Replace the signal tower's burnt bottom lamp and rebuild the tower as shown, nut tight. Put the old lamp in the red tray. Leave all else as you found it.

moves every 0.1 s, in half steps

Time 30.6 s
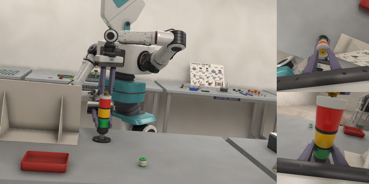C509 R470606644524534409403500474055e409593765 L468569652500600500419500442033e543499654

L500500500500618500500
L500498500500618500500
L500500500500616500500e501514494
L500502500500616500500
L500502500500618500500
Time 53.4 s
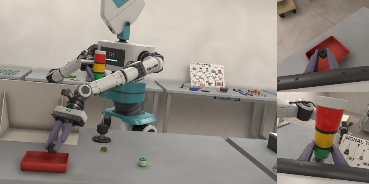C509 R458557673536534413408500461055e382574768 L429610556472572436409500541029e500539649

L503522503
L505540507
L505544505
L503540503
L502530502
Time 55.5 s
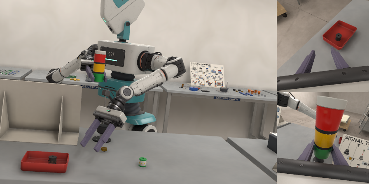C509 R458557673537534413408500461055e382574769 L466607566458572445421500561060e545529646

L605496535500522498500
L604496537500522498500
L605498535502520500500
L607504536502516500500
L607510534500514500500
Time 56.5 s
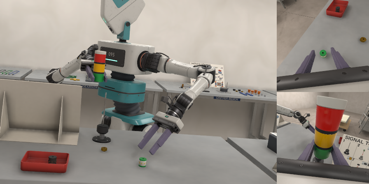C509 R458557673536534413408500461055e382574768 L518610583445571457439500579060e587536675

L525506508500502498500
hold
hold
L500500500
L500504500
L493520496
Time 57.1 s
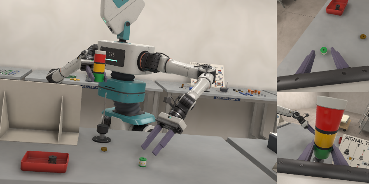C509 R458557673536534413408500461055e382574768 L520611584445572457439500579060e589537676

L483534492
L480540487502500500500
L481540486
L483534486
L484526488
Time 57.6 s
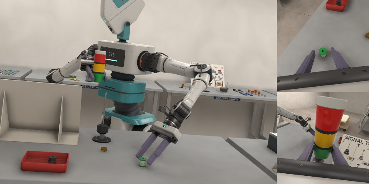C509 R458557673536534413408500461055e382574768 L516620581445572458439499580060e581535668

L490512492
hold
L502500500
L502500500498500500460
L500500500498500500460
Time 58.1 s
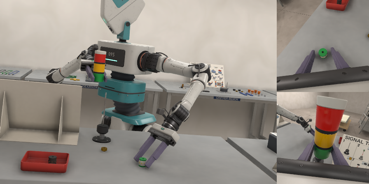C509 R458557673536534413408500461055e382574768 L514623580445572458439500580060e580535666

L500500500500500500460
hold
hold
L500500502500500500460
L500500500500500500490
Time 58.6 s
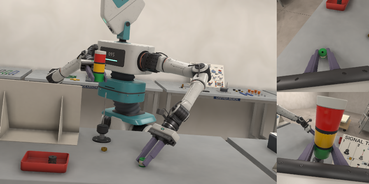C509 R458557673536534413408500461055e382574768 L514623580445572458439500580029e580535666

L500500500500500500490
L500498500500500500490
L500484502
L498468500
L498458500
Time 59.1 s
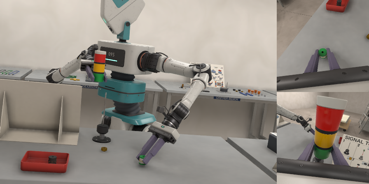C509 R458557673536534413408500461055e382574768 L514619580445572458439500579028e581535667

L500454500
Re500502500 L500460500e510494510
L500470500
L500486502
hold
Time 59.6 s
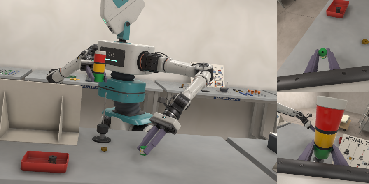C509 R458557673536534413408500461055e382575768 L514610580445572458439500579028e584534670

hold
hold
L488484516500504500500
L474468535500508500500
L462450553500512500500
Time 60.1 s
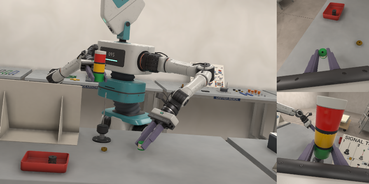C509 R458557673536534413408500461055e382575768 L510605585443572460442500582028e586534672

L451440567502514500500
L445434574502516500500
L445434574500518500500
L445432574500520502500e509506516
L444430576502520502500e506508510
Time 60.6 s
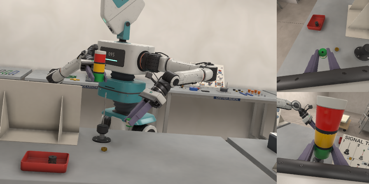C509 R458557673536534413408500461055e382575768 L497589603439572468454501589028e590534679

L444430576502524500500
L443430575502528500500
L443428575502534500500
L443428575500542500500
L444432580500552500500
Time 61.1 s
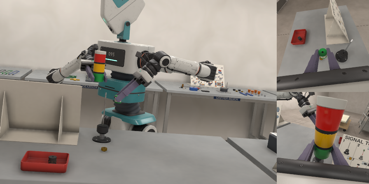C509 R458557673536534413408500461055e382575769 L480567626432572490487501599028e588533675

L444440588502558500500
L448456595502562500500
L452472598502560502500
L463488584502550502500
L474500562500536500500
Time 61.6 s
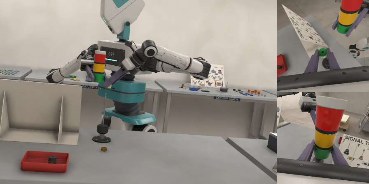C509 R458557673536534413408500461055e382575769 L468559650436572526538500593028e577530664

L486512534500520500500
L495524513500508500500
L500522502
L500516498
L500514498
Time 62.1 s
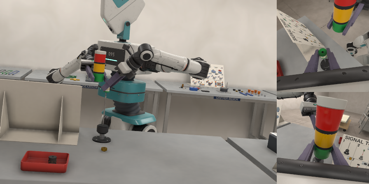C509 R458557673536534413408500461055e382575769 L466564653438572530543500590028e576530662

L500514500
L500512500
L500512500
hold
hold
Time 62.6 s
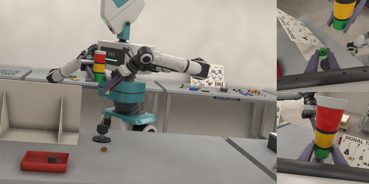C509 R458557673536534413408500461055e382575769 L466567652438572530543500590028e576530663

hold
L500522500
L500546500
L502564500
L502576500
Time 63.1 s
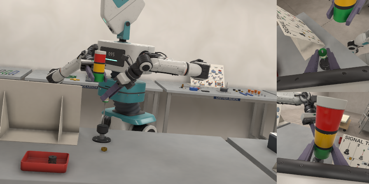C509 R458557673536534413408500461055e382575769 L466578653438572530544500590028e577531663

L500580500
L500580500
L500576500
L500572500
L502556500500500500500
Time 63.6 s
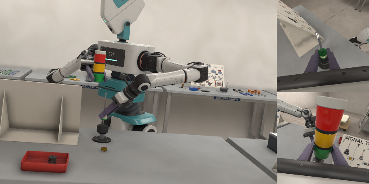C509 R458557673536534413408500461055e382575769 L466599653438572530544500590028e576533662

L502538498
L500526500
L500520500500500500520
L500510500500500500500
hold
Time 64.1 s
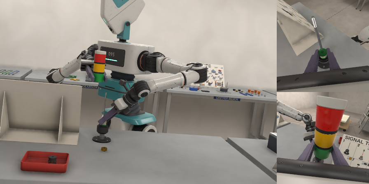C509 R458557673536534413408500461055e382575769 L466604653437572530544500590028e575535661

hold
L500500500
hold
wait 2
L513484495
R500498498 L528468486
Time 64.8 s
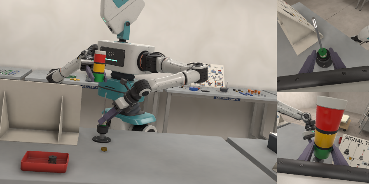C509 R458557673536534413408500461055e382575769 L467603652438572530544500590048e575534662

R507500487500502500500 L540454474498498498500
R513502470500504500500 L545454461496496489497
R521504451500506500500 L532480437492488472500
R526506436500508500500 L512512417487480454500
R531508423500512500500 L497532409484474443500
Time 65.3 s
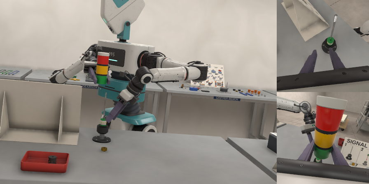C509 R463558661531535412406500466055e389575760 L476597636455587519533496594045e574533661

R534508419498512500500 L491538408482474441500
R533506425498510500500 L493538410482474443500
R526510436498508500500 L494540417483474445500e382492450
R517522459498506500500 L495546439487482458500e401492466
R508536481 L496550464489490475500e438504484
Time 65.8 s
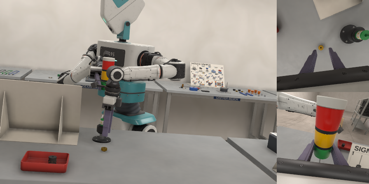C509 R470562645525534409403500474055e403575748 L475607616495600503512498599045e546532647

R505542495 L500546484492494488500
R502542500 L499538496
R500538500 L500524500
R498528500 L500508500
R500516502
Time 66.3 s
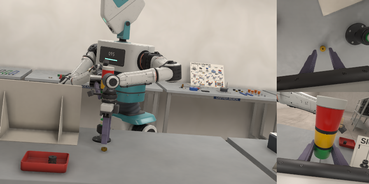C509 R470573644525534409403500474055e404580752 L475615614500600500509500600045e542535646

hold
hold
R500498500
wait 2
R500504500
R500508500
R500514500
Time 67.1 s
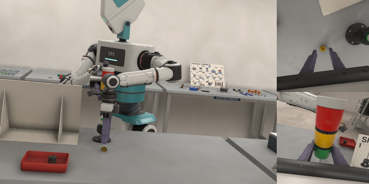C509 R470574644525534409403500474055e404581753 L475615614500600500509500600045e542535646

R500516500 L500502500
R500520500 L498516500
R500524500 L498530500
R500528500e496508507 L498532500
R500528500 L500528502
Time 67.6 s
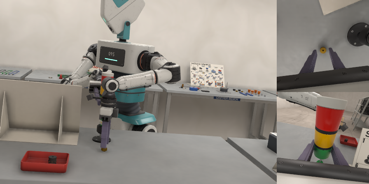C509 R471580644525534409403500474055e405583755 L474620614500600500509500600045e541537646

R498528500 L500524502
R500530502 L500520500500500500460
R500530502 L500512498500500500460
R500530500 L500504500500500500460
R500528500 L500500500500500500460
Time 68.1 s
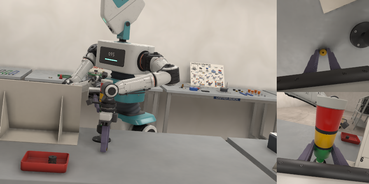C509 R470589644525534409403500474055e405587759 L474625614500600500509500600025e540538646

R500528500
R500530500
R500530500
R500530502
R500530502 L500498502
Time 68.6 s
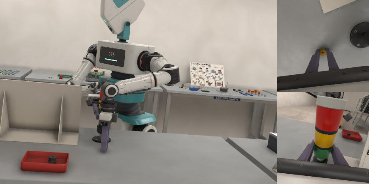C509 R470597644525534409403500474055e407590762 L475625614501600500509500600025e540538646

R500528500 L500486502
R500528500 L500472500
R500524500 L500462500
R500522502 L500458500
R500518502 L500462500
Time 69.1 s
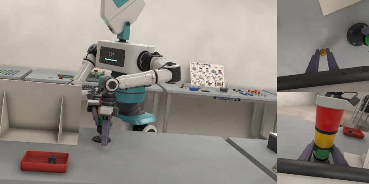C509 R470604644525534409403500474055e409593764 L474617614500600500509500600025e541536646

R500514500500500500526 L500472500
R500508500 L500486500
L500496500
hold
hold
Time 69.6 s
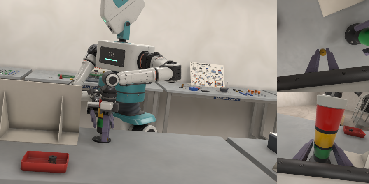C509 R470606644525534409404500474081e409593765 L475614614501600500509500600025e541535646

hold
hold
hold
R496492520e486498509 L500478502500482500500
R489484541 L499452506500462500500
R486478554 L498424510500442500500
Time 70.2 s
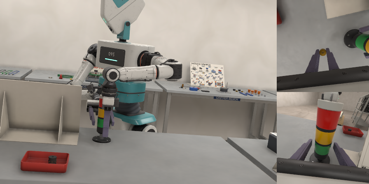C509 R469604650524534409403500474081e406594768 L474607615500600500489500599025e542533646

R485480558 L500408510500428500500
R485478560 L500400510500418500500e505460503
R485476560 L497398512500412500500
R485478560 L497400514500408500500
R485478558 L497404514502406500500
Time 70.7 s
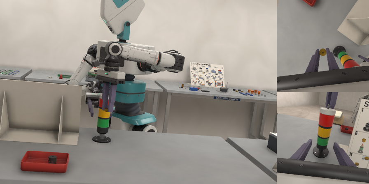C509 R464598667525534409403500474081e399595779 L474579618500600499420500560025e543524646

R485478558e473494539 L497418522502406500500
R485478558 L495432534500406498500
R487480550 L492448547500406498500
R489486539 L492464558500406500500
R493492521 L491478568502404500500e503480505
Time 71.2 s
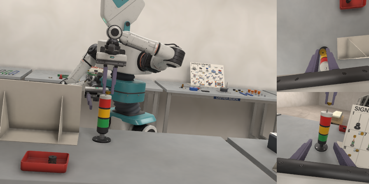C509 R461593680525534409403500474081e393594790 L472564630500600499403499475025e542517647

L490486576502404500500
L486492581502406498500
L487496577502410498500
L490502563502428500500
L492506545502450500500
